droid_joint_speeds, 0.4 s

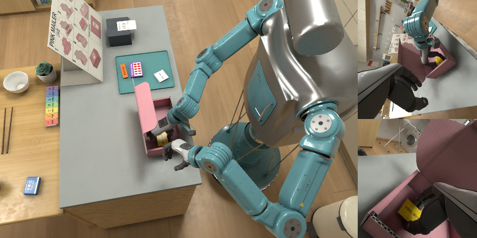R joints 52 -2 -59 82 6 -85 56, 538 49 838, 1 0 -100, 100 6 1, 40, tips 15 14 125, 21 69 125, 4 69 125. L joints 57 52 -38 119 64 -74 -22, 517 215 1003, 38 17 -91, -42 91 0, 30, tips 16 -24 125, 21 -69 126, 4 -70 125. Torso joints 286. Base. Camera 581 501 1907, -11 -44 -89, -98 17 4

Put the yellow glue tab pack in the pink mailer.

[0.01, -0.01, 0.00, -0.02, 0.01, -0.02, -0.01, 0.51, -0.001, -0.022, 0.001, 0.001, 0.020, 0.002, 0.000, 0.015, 0.002, 0.00, 0.00, 0.00, 0.00, 0.00, 0.00, 0.00, 0.68, 0.000, 0.000, 0.000, 0.000, 0.000, 0.000, 0.000, 0.000, 0.000, 0.000, 0.000, 0.000, 0.000]
